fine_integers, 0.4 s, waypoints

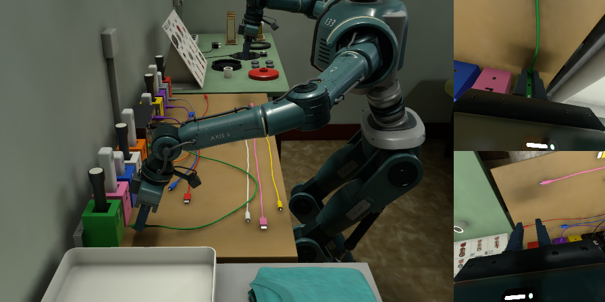R 402 -317 181, 21 3 -98, -15 99 -1, 26. L 539 602 39, 35 4 -94, -13 99 -1, 11. Base. Camera 216 1451 638, 13 -89 -43, -99 -14 -2
40151,-31725,18053,-2216,29164,158,2554,53882,60174,3912,-1823,27796,229,1056,0,0,0

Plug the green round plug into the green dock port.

40212,-31718,18017,-2217,29167,157,2554,54589,61019,3891,-1718,27849,267,0,-2,23,2
